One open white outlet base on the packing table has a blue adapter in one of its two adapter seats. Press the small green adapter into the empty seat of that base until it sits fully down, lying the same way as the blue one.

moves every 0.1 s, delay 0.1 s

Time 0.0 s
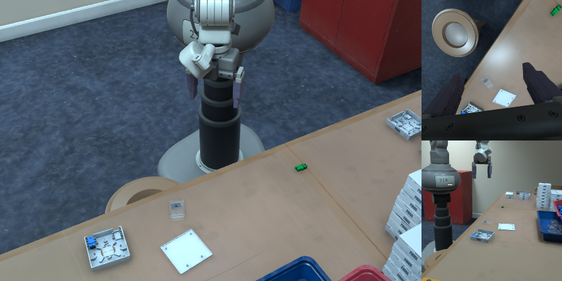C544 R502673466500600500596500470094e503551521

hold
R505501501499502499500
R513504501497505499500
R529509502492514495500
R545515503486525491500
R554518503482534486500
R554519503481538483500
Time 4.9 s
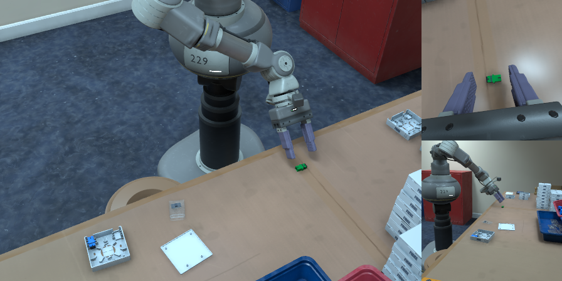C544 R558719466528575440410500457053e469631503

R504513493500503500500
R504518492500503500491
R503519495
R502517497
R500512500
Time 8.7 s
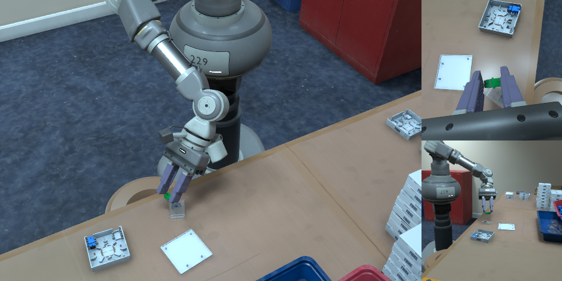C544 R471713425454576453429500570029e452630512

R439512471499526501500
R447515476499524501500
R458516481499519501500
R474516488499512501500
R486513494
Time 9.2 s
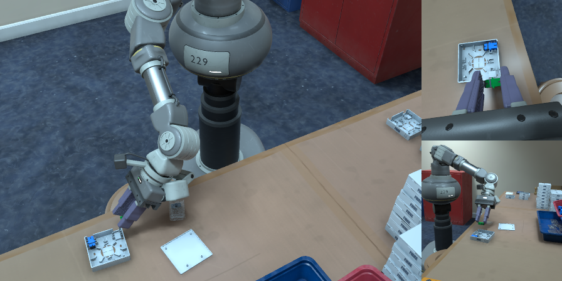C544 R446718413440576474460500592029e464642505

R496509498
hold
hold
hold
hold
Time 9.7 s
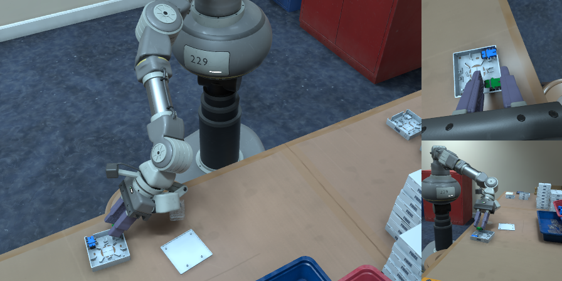C544 R443722411438575476464500593029e469647504

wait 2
R500500499
R500500498
R501502498
R501502499
R500503500
R500503501
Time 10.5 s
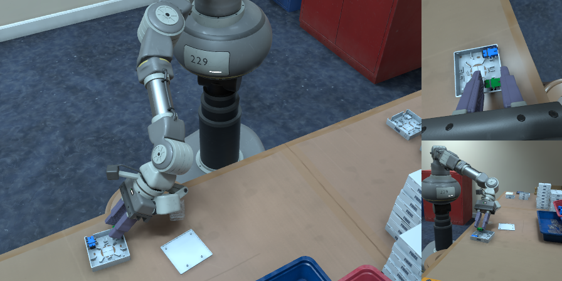C544 R443722411438575476464500593029e470648503

R500504501
R500504501
R500503500
R500503500
hold
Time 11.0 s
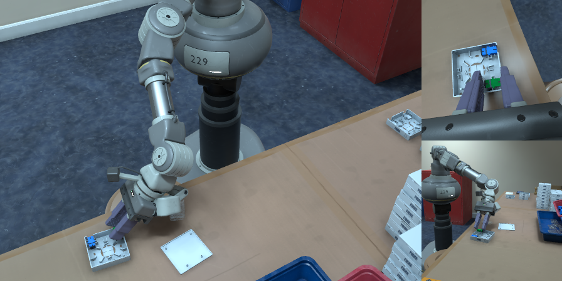C544 R443724411438575476464500593029e470649503

hold
hold
R500501500
R500502500
R500503500
R500503501
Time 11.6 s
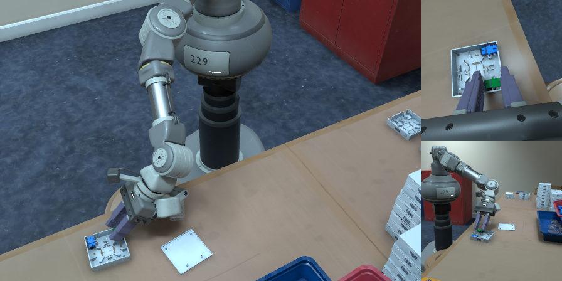C544 R443725411438575476464500593029e471650503

R500504501
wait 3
R500501500
R500500500
R500498500
R500496500
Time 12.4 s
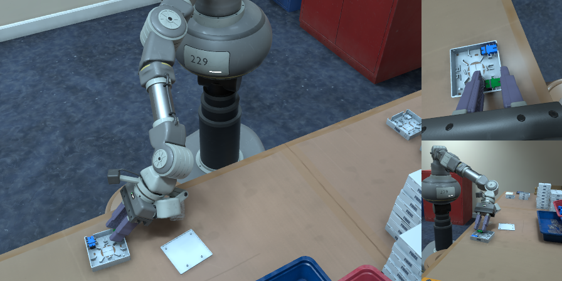C544 R443726411438575476464500593029e471650503

hold
hold
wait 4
R500499501
hold
hold
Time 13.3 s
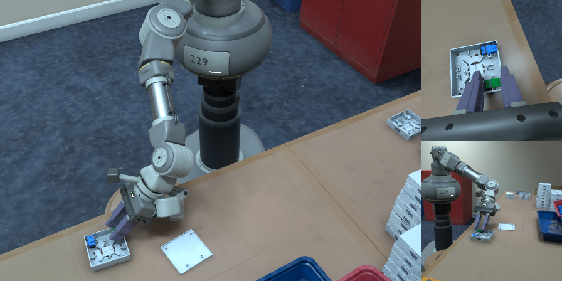C544 R443725411438575476464500593029e471650503

hold
hold
R500501500
R500502500500500500510
R500502500500500500505
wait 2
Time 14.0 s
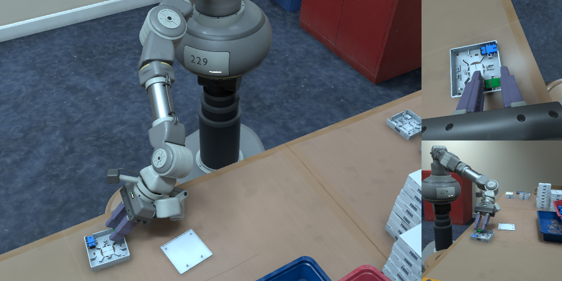C544 R443725411438575476464500593029e471650503

hold
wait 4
R501496500
R501491501
R502482501
R503472502500500500508
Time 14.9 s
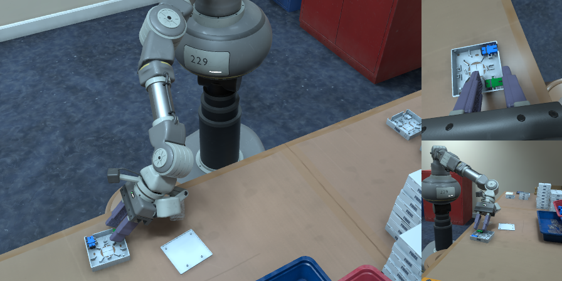C544 R443724411438575476464500593034e470649503

R510462504
R518456507500500500525e485469504
R527455510
R532458512
R529468511501500500500
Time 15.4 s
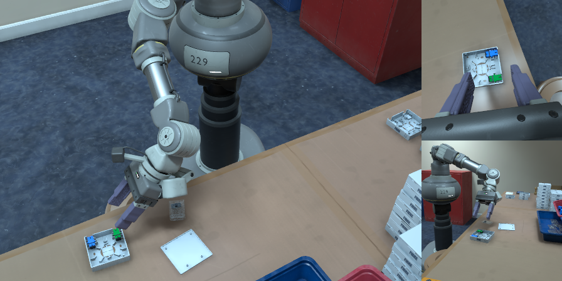C544 R450708413438575475464501593059e464635505

R522479509
R512490505
R506496502500501500503
hold
R501500500500500500500
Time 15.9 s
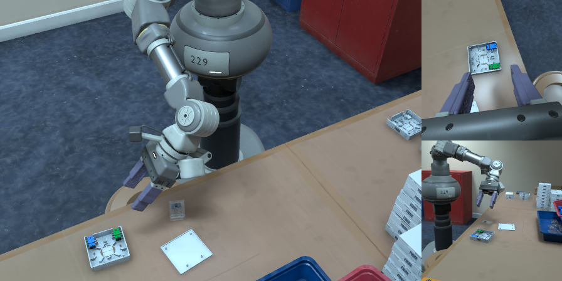C544 R457700416438575476464500593059e463630506

hold
hold
hold
hold
hold
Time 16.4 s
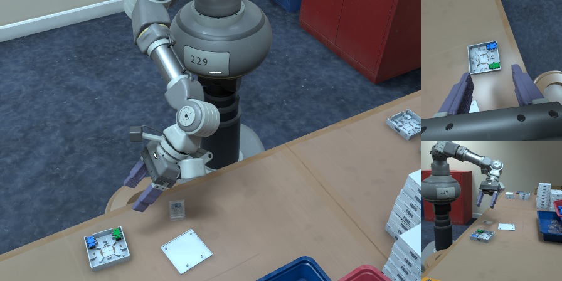C544 R457700416438575476464500593062e464630506

hold
hold
hold
hold
hold
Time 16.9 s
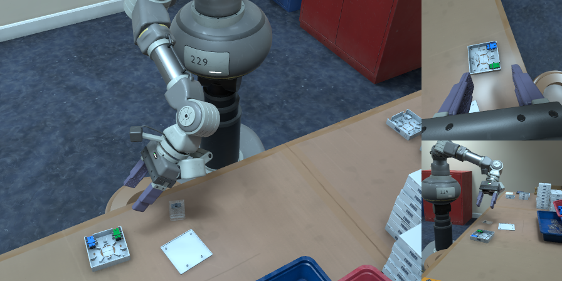C544 R457700416438575476464500593062e464630505

done
